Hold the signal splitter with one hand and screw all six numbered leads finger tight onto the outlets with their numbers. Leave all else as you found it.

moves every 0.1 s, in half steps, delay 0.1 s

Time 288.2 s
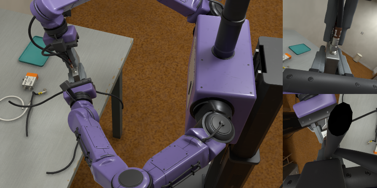C551 R452730463523597489403524506012e507684518 L454738469480499598595474519024e501710345

R502500502510534504500
hold
hold
hold
R502498500
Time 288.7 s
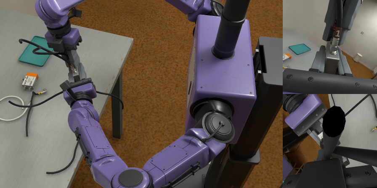C551 R452730463518598489407521529011e510679519 L454738469480500598595474519024e501710345

R502498500502498498510
R502498500496478496504
R502500500486444495500
R500502500478414491500
R500502500475400489500
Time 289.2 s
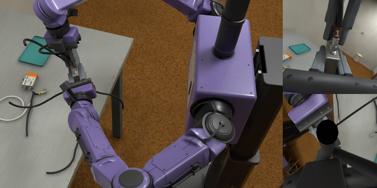C551 R453730463522597489403523510016e509681519 L453738469480500598594473519024e501710345

R500502500475396489500e470556463
R502502498475396489500
R502502498480418491500
R502502500488452495500
hold
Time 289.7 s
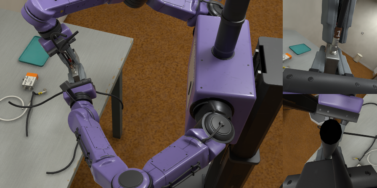C551 R452730463537593493424526441015e503692512 L453738468480499598595474519024e501710345

hold
R500500500
hold
hold
hold
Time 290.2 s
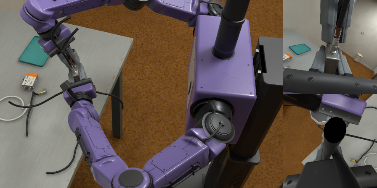C551 R452730463538592493426526437015e503693510 L453738469480500598595474519024e501710345

hold
R502500502508534506484
R504500502518568509500
R502498502525594511500e522456553
R504498502527602511500
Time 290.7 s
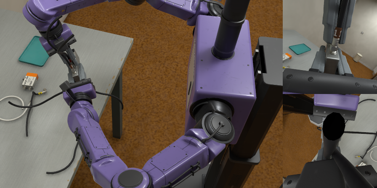C551 R452730463533594491413526459012e504690513 L453738469480499598595474519024e501710345

R502498502527604511500
R502498500524598509500
R502498500518568505500
hold
hold
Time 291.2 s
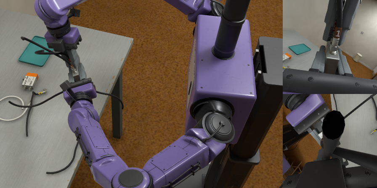C551 R453730463519598489406521527012e510679519 L454738469480499598595474519024e501710345

R502500502502502500500
hold
hold
hold
R502500500492464496510e486522501
